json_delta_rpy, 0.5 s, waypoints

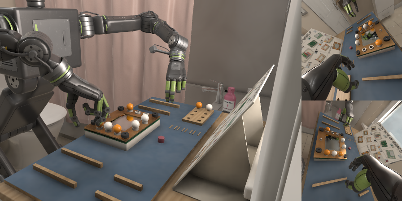R 453 -212 138, -1 0 -100, 58 82 -1, 37, tips 15 21 124, 24 73 125, 6 73 125, -10 40 66, -21 39 59. L 499 205 97, 0 0 -100, -38 92 0, 41, tips 15 -19 124, 24 -75 125, 6 -75 126, -10 -40 65, -22 -40 57. Base. Camera 894 -661 423, -46 82 -34, 87 50 3

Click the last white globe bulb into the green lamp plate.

{"right": {"position": {"x": 0.1, "y": 0.3, "z": 0.0}, "rotation": {"roll": 0.0, "pitch": 0.1, "yaw": 0.0}, "grip": 0.39, "middle": {"middle_x": 0.0, "middle_y": 0.3, "middle_z": 0.0}, "ring": {"ring_x": -0.1, "ring_y": -0.1, "ring_z": -0.8}, "little": {"little_x": -0.4, "little_y": 0.0, "little_z": -0.1}}, "left": {"position": {"x": 114.6, "y": 116.8, "z": -10.3}, "rotation": {"roll": 0.2, "pitch": -0.1, "yaw": 7.2}, "thumb": {"thumb_x": 0.2, "thumb_y": 0.3, "thumb_z": 0.0}, "index": {"index_x": 0.5, "index_y": 0.1, "index_z": 0.0}, "middle": {"middle_x": -0.5, "middle_y": -0.4, "middle_z": 0.1}, "ring": {"ring_x": 0.0, "ring_y": -0.1, "ring_z": 1.4}, "little": {"little_x": 0.6, "little_y": 1.1, "little_z": 2.3}}}
